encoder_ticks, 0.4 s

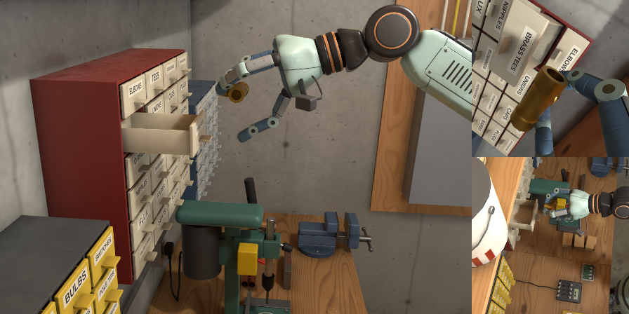R joints 13 -8 63 16 51 -14, 516 -59 1655, 94 -1 -33, 33 0 94, 63, tips 0 -85 141, 18 0 144, -16 -2 143. Torso joints 307. Camera 429 626 1782, 9 -94 -33, -99 -10 1
2201,1953,2765,2234,2623,1891,63,0,-85,141,18,0,144,-16,-2,143,307

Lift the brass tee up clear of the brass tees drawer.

2218,1936,2743,2261,2615,1881,48,0,-84,141,-6,-4,131,7,-4,131,307
